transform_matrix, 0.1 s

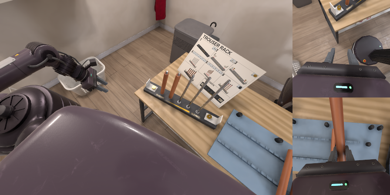R 443 -642 185, 36 -2 -93, -4 -100 0, 24. L 301 413 191, 35 -35 -87, -71 -71 0, 41. Base. Head 31 60. Camera 109 33 697, 43 26 -87, 51 -86 0
right matrix: 0.931 -0.042 0.363 0.443 -0.039 -0.999 -0.015 -0.642 0.364 0.000 -0.931 0.185; gripper: 0.024
left matrix: 0.615 -0.707 0.350 0.301 -0.611 -0.708 -0.355 0.413 0.498 0.004 -0.867 0.191; gripper: 0.041
base: 0.000 0.000 0.000
head: 0.540 1.048

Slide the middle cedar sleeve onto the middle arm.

right matrix: 0.875 0.037 0.483 0.478 0.032 -0.999 0.017 -0.602 0.483 0.000 -0.875 0.221; gripper: 0.000
left matrix: 0.615 -0.707 0.350 0.301 -0.611 -0.708 -0.356 0.413 0.499 0.005 -0.867 0.191
head: 0.539 1.048
